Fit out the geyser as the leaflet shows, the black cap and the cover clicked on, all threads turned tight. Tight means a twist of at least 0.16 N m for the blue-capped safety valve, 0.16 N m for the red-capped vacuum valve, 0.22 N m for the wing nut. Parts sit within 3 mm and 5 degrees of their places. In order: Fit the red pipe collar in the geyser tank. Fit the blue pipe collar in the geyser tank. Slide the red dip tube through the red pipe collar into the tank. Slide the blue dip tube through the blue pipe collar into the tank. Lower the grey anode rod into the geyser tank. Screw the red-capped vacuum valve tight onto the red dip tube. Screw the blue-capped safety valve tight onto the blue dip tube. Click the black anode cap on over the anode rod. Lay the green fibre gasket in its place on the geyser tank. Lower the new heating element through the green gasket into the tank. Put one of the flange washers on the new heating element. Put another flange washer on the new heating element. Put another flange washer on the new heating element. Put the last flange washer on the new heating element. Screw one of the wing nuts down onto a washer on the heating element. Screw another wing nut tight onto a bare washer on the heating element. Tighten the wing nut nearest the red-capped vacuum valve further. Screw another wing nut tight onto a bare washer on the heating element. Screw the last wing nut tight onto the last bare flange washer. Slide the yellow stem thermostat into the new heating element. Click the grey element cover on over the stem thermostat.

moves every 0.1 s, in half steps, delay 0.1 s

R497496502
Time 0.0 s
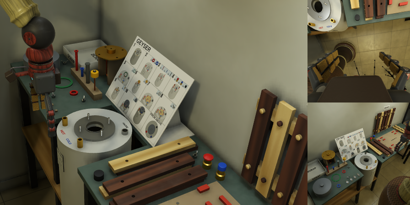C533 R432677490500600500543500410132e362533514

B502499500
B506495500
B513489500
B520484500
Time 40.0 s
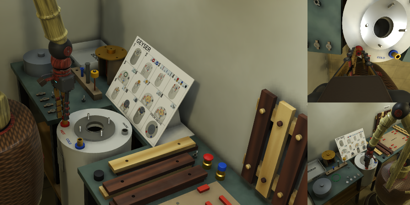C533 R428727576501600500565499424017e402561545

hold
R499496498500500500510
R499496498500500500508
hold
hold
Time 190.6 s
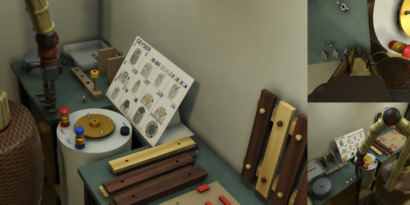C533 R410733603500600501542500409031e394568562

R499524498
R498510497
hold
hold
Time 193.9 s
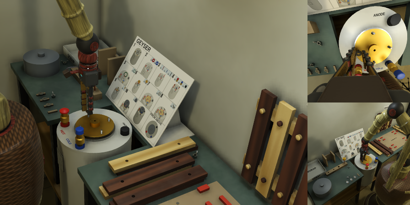C533 R450725585500600500543500410020e412565548

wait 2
R498500497
R497502495
R497502495
R498500497
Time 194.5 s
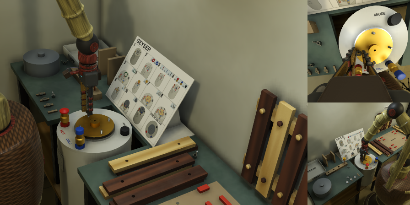C533 R450726585500600500543500410020e412566549

R498502497
R499502498
R499502498
R499502498
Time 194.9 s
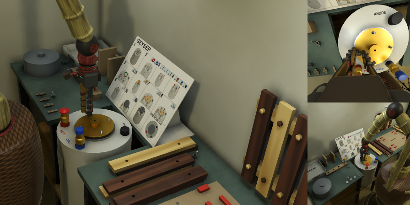C533 R450726585500600500543500410020e412566549

R500504496
R500506496
R499508498
R499508498
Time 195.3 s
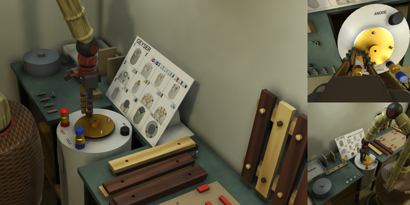C533 R450728585500600500543500410020e413567550

R499506498
R499504498
R499502498
hold
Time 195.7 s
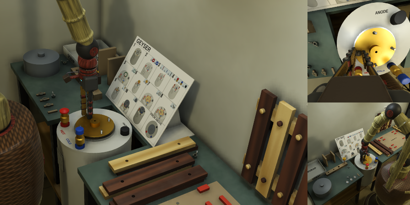C533 R450730585500600500543500410020e414568551

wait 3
R501496497500500500510
R501496497500500500509
hold
hold
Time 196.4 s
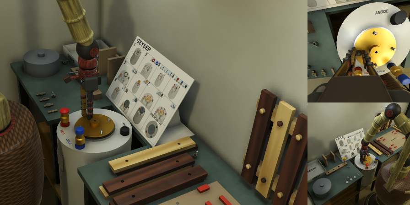C533 R450730585500600500543500410022e414568551

hold
R498498497
hold
hold
R498476497
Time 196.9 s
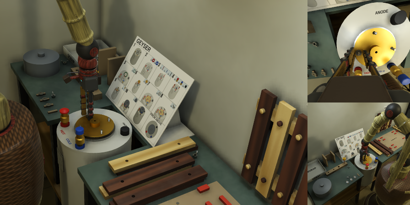C533 R450730585500600500543500410030e414568551

R493456500
R468450520
R435460536
R415476553
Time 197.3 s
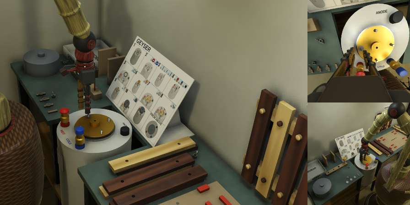C533 R445723587500600500543500410030e409564548

R407492558
R402504558
R404506557
R403510556
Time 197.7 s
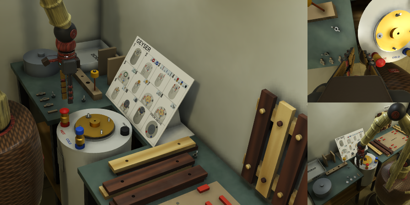C533 R426721600501600499543499410030e399562552

R404516555
R416524547
R435528540
R458528524
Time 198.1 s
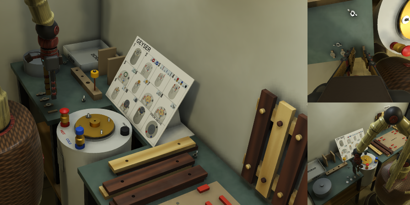C533 R408726611501600499543499410030e392565561

R477524512
R490518504
R497510499
R498504497
